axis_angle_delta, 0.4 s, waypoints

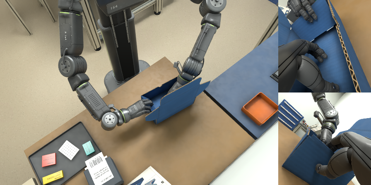R 529 -114 54, 0 65 -76, -1 76 65, 18, tips 13 26 103, 20 57 105, 5 57 105, -8 35 53, -18 33 48. L 530 24 14, 1 0 -100, -34 94 -1, 57, tips 12 -2 104, 19 -72 105, 5 -70 104, -8 -34 54, -18 -33 49. Base. Camera 893 -281 938, -45 17 -88, 45 89 -6

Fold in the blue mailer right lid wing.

right position: 0.1 0.0 -1.4; rotation: 0.95 0.30 0.00 1.4; gripper: 0.0; thumb: 0.4 3.0 -1.4; index: -0.3 -1.8 -0.6; middle: -0.1 -1.8 -0.8; ring: 0.0 0.0 -0.1; little: 0.0 0.0 -0.1
left position: -0.2 0.1 -1.4; rotation: 0.59 0.71 -0.39 0.6; gripper: 5.3; thumb: 0.1 -0.5 0.0; index: 0.1 0.0 0.0; middle: 0.0 -0.3 0.1; ring: 0.0 0.0 0.0; little: -0.1 0.0 -0.1
base: 0.0 0.0 0.0
